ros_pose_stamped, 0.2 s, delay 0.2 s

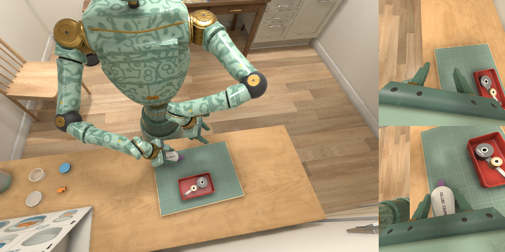R 427 61 898, -3 61 -79, 100 6 1, 54. L 374 225 970, 17 60 -78, 96 -28 0, 58. Base. Camera 725 76 1727, -47 9 -88, 15 99 2
right_pose: {position: {x: 0.4269, y: 0.0609, z: 0.8983}, orientation: {x: -0.647, y: -0.690, z: -0.226, w: 0.233}}
right_gripper: {position: 0.0542}
left_pose: {position: {x: 0.3737, y: 0.2253, z: 0.9698}, orientation: {x: -0.755, y: -0.567, z: -0.264, w: 0.199}}
left_gripper: {position: 0.0577}
base: {forward: 0.0000, left: 0.0000, turn_left: 0.000}

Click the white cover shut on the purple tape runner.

right_pose: {position: {x: 0.4281, y: 0.0607, z: 0.8919}, orientation: {x: -0.647, y: -0.690, z: -0.226, w: 0.233}}
right_gripper: {position: 0.0443}
left_pose: {position: {x: 0.3737, y: 0.2254, z: 0.9698}, orientation: {x: -0.755, y: -0.567, z: -0.264, w: 0.200}}
base: {forward: 0.0001, left: 0.0000, turn_left: 0.000}
